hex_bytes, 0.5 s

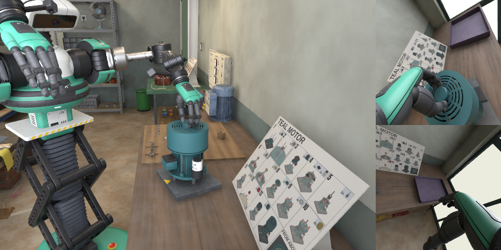R -312 115 550, 0 100 0, 80 0 -60, 96, tips 15 -12 123, 21 106 124, 4 106 125, -13 107 122, -28 104 102. L 0 299 831, 1 100 -1, -61 1 80, 32, tips 15 -22 124, 24 -68 126, 6 -68 125, -10 -42 56, -22 -42 51. Base. Camera 539, 0 35 94, 100 0 0

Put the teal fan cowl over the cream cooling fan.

80080080080080080000080080080080080080080080080080080080080080080080180187F800800800D4F8227267777F18937C07FF8817B58077ED7F8800800800800800800
